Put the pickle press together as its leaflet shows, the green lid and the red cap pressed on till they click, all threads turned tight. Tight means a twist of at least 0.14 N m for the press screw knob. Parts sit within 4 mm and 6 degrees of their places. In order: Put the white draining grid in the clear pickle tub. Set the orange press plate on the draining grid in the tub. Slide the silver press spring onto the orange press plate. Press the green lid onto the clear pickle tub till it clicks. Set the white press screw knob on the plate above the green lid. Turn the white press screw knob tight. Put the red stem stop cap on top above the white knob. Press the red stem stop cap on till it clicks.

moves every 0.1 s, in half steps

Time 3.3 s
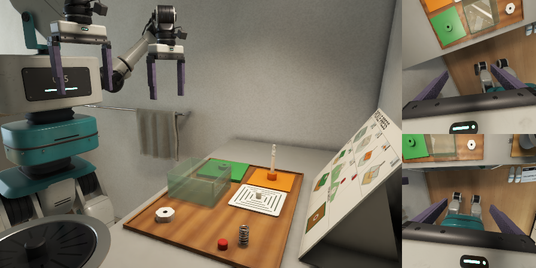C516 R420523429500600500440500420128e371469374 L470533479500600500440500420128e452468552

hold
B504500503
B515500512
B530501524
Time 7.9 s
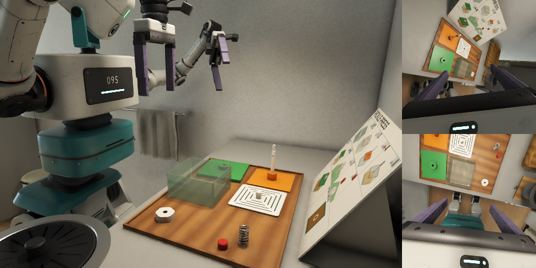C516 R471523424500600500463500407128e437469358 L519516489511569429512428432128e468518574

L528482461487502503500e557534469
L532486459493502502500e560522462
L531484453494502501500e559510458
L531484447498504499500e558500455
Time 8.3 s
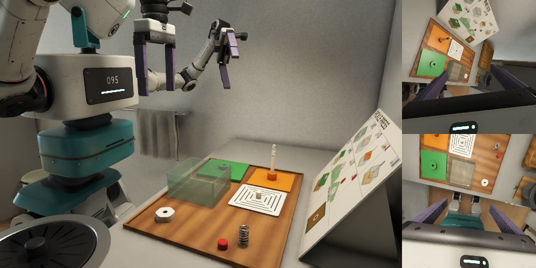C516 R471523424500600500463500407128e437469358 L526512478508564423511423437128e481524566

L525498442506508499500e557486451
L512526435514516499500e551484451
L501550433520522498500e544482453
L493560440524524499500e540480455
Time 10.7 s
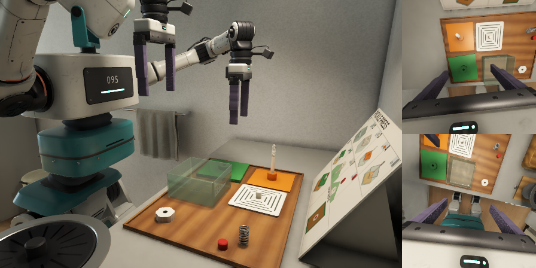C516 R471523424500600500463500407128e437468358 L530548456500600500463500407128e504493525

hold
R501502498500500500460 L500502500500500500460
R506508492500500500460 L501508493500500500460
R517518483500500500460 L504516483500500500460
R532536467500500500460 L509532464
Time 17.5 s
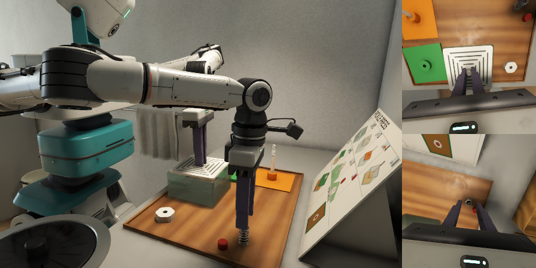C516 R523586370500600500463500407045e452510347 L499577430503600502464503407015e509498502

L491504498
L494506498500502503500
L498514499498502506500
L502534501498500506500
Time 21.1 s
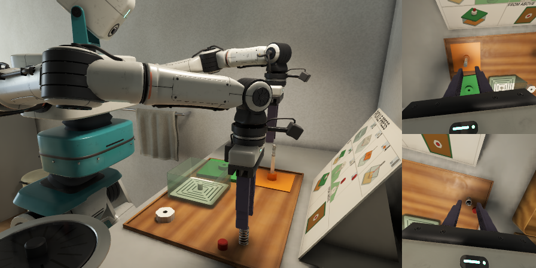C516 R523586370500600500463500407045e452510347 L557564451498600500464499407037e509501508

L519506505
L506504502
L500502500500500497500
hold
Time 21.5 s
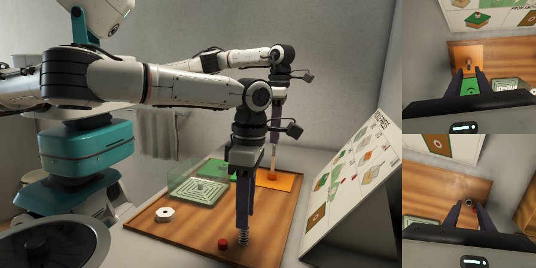C516 R523586370500600500463500407045e452510347 L559565452499600500463500407037e510502508

hold
hold
L501516498
L501534498
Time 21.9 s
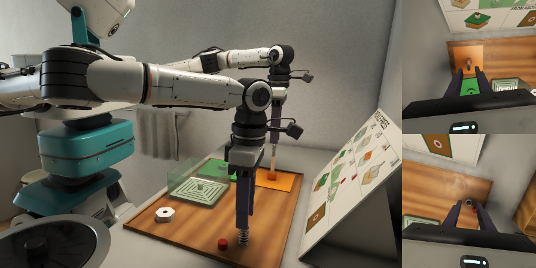C516 R523586370500600500463500407045e452510347 L559566451500600500463500407037e510503508

L500554500
L502562501
L500550500
L500526500
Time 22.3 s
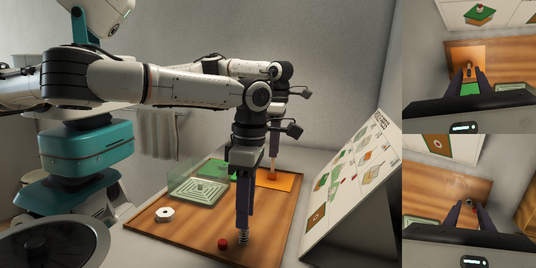C516 R523586371500600500463500407045e452510347 L559578451500600500463500407037e511508508

L500508500
hold
hold
L500500500500500500464
hold
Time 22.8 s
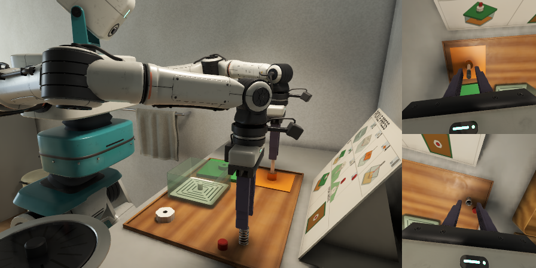C516 R523586370500600500463500407045e452510347 L559579451500600500463500407037e511508509

hold
hold
hold
hold
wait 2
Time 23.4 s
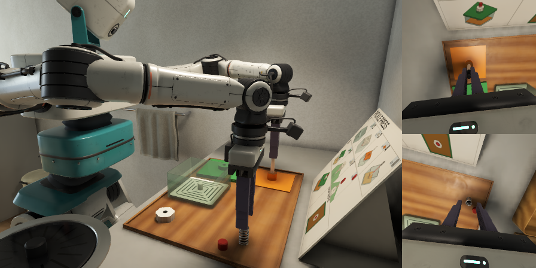C516 R523586370500600500463500407045e452510347 L559579451500600500463500407011e511508509

L498486499
L493470496
L481444492
L469422490
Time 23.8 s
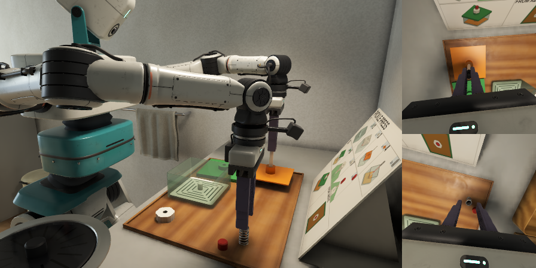C516 R523586370500600500463500407045e452510347 L558573451500600500463500407011e510505509

L459414487e491454505
L452420483e489454504
L439440480e489464507
L427462475e491472508
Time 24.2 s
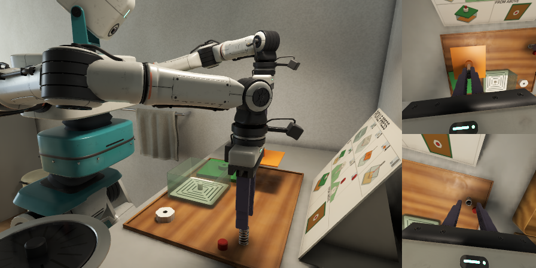C516 R523586370500600500463500407045e452510347 L547556447501600500463500407011e508496511

L415484471
L406494466
L400500467
L400500467
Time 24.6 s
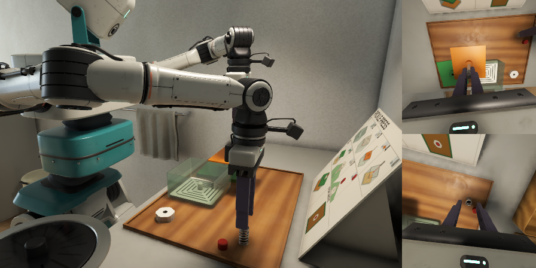C516 R523586370500600500463500407045e452510347 L524554439501600500464500407011e506493512

L400500467
L402500465
L409504469
L422508474e495486472
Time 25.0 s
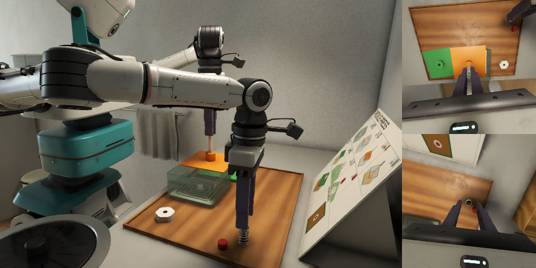C516 R523586370500600500463500407045e452510347 L504555432501600500463500407011e506490507

L447510482e495490481
L472510490e499498489
L490508497e501502496
L498502499
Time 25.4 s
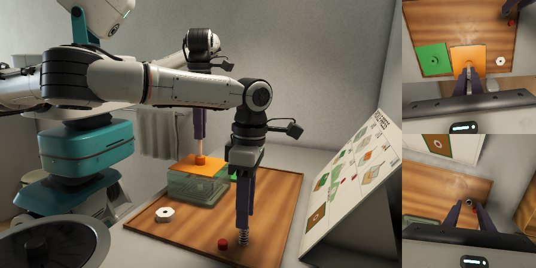C516 R523586371500600500464500407045e452510347 L498557430500600500463500407011e505489504

hold
hold
L500502500501500496500
L498506499504500493500
L498508499502500494500
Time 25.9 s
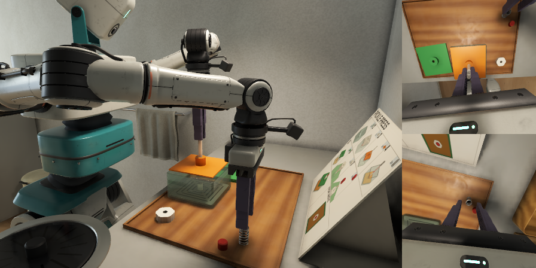C516 R523586371500600500463500407045e452510347 L498557430502600500464501407011e505488503

L500510500
L496508499
L491504498
L496504499500500503500
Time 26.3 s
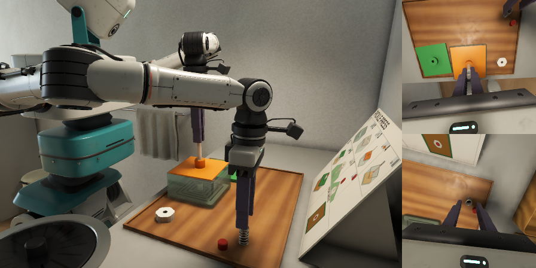C516 R523586371500600500463500407045e452510347 L497559429504600501464502407011e505488503

L503512500498500506500
L506532502
L504552501
L502566501499500502500
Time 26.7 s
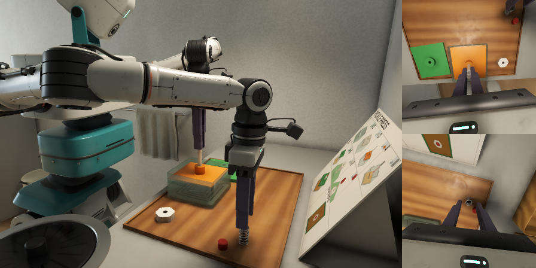C516 R523586371500600500463500407045e452510347 L498566429501600500464500407011e507493504

L502568501
L502550501e505518497
L500528500
hold
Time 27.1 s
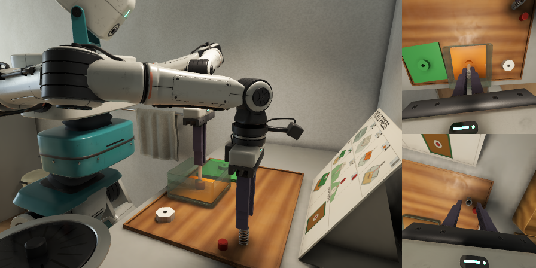C516 R523586371500600500463500407045e452510347 L498576430500600500464500407011e508497503

L500502500
hold
hold
L500502500500500500523
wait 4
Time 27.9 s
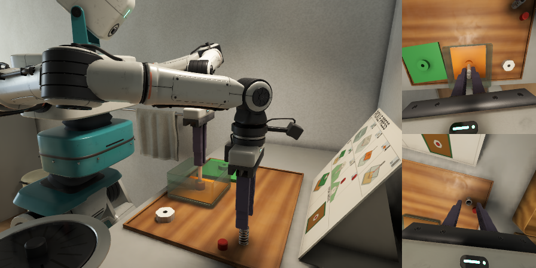C516 R523586371500600500463500407045e452510347 L498577430500600500464500407015e508497503

hold
L500500500
hold
R500506500 L500492500
R502520501 L500478500
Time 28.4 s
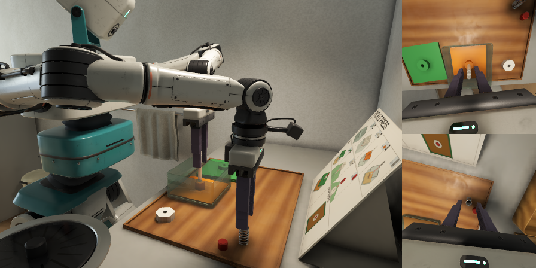C516 R523586371500600500463500407045e452510347 L498576430500600500464500407034e508497503

R500536500 L502458501
R500550500 L505438507
R500548500 L510436519500500500534
R500530500 L522456539502498501500
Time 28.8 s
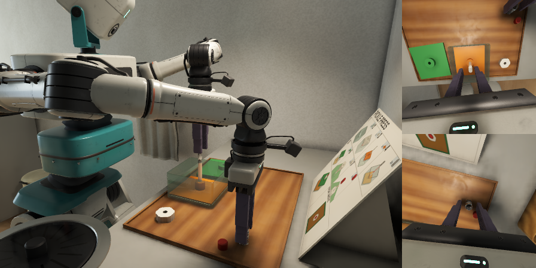C516 R523595371499600500464500407045e453515348 L499565431500600500464500407034e507493506

R503512500498500499460 L532482558
R500504500498500499460 L539508572500498500500e495508574
R500502500500500500460 L544530578500498500500
R500500500500500500466 L544544578500498500500
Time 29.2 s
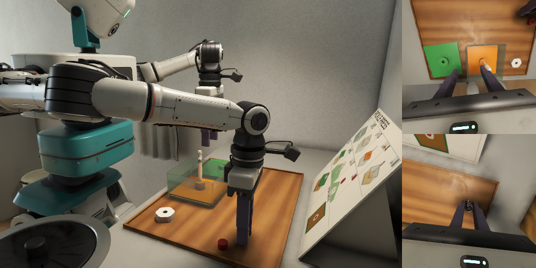C516 R523597371500600500464500407021e453515348 L507565446500600499465499406068e506495521

L543552577
L541554576501498498500
L539556572501496498500
L536556563e483528551
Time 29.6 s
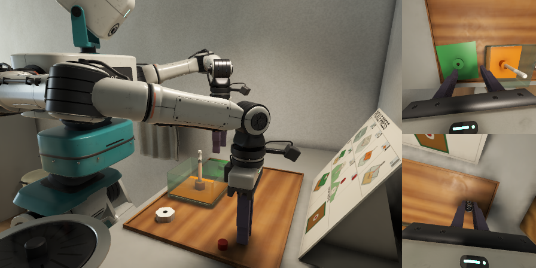C516 R523597371500600500464500407021e453515348 L516577463500600499467499406068e503503537

L529548550e486518535
L517534530
L507520514
L502508504
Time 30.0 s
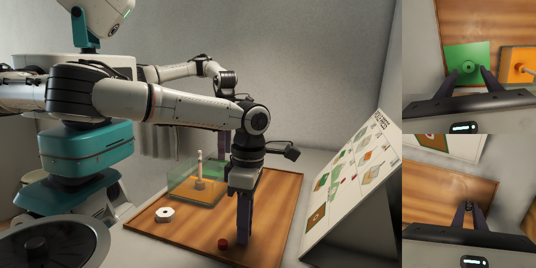C516 R523597371500600500464500407021e453515348 L520585470500600500467500406068e501507542

hold
hold
R497488503 L500500500
R495472512
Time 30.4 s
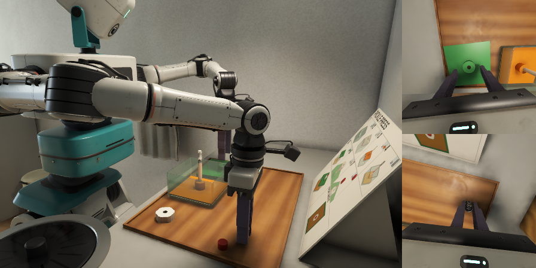C516 R523596371500600500464500407021e453515347 L520585470500600500467500406068e501507542

R487454531
R477442559e496460502
R470438577e498452509
R465442586
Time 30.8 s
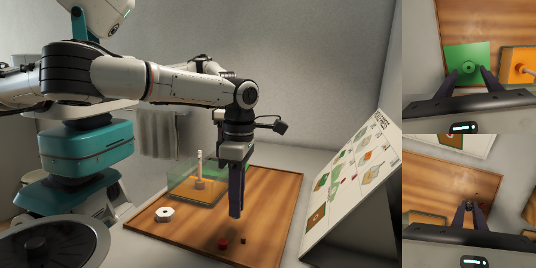C516 R520586379501600499464500407021e452507348 L520585470500600500467500406068e501507542

R464444587
R466442588
R464444590
R464444590
